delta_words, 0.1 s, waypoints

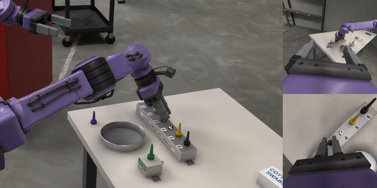R 138 758 1308, 53 85 -9, -17 0 -99, 19. L -230 577 1538, 95 10 -29, -29 0 -96, 94. Camera 819, 4 47 88, 100 -8 0

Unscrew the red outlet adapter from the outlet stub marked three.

R away 2 ccw 30 close 19 L right 1 away 1
